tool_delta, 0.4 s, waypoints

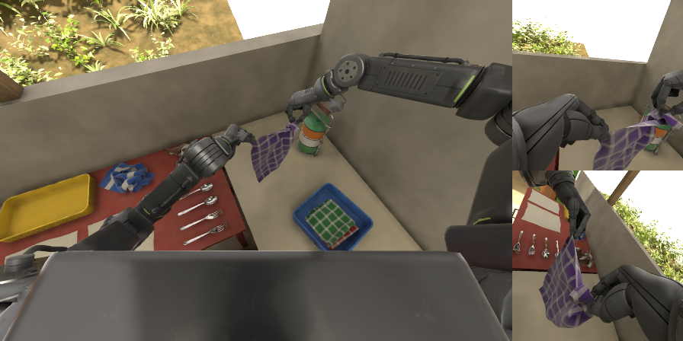R 130 404 422, 0 100 0, -93 0 36, 2, tips 14 33 104, 20 47 105, 5 48 104, -9 36 47, -19 35 43. L -17 412 348, 68 67 30, 41 -1 -91, 0, tips 13 -36 106, 21 -41 105, 6 -39 106, -8 -36 47, -18 -35 43. Base. Head 0 60. Camera 1578, 0 87 50, 100 0 0

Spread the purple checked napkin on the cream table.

R495495501500500500498t499502499i499497499m500498500r500499502l501498502 L500500500500500500501t502473489i496511495m497512492r499501500l500500500 B500500500 E501500
